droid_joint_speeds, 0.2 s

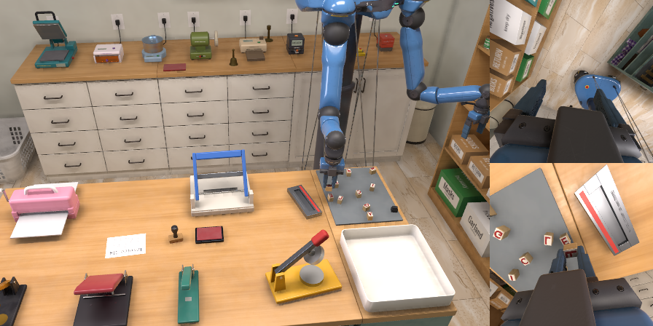R joints 32 15 95 0 -110 0, 456 -448 89, 0 0 -100, -53 -85 0, 25. L joints 26 11 102 0 -114 -26, 451 395 101, 0 0 -100, 0 -100 0, 94. Torso joints 796. Base. Camera 1580 -1398 1266, -72 36 -60, 44 90 0

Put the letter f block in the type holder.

[0.36, 0.51, -0.75, 0.03, 0.25, -1.38, 1.00, 0.00, 0.00, 0.00, 0.00, 0.00, 0.00, 0.00, 0.000, 0.000, 0.000, 0.00]
